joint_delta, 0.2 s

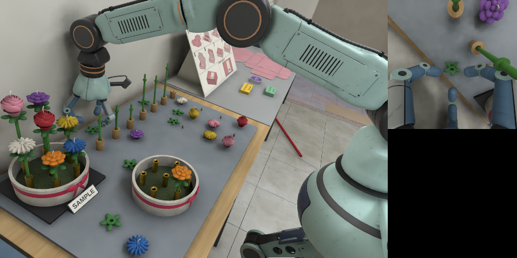R joints -12 60 46 -3 64 -101, 654 134 47, 3 -2 -100, -40 92 -3, 47, tips 0 -32 133, 27 16 133, -27 16 133. Torso joints 249. Base. Camera 186 638 512, 26 -79 -55, -89 -42 18

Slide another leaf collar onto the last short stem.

R500498511498487502499t500499501i500499500m500499500 B500500500
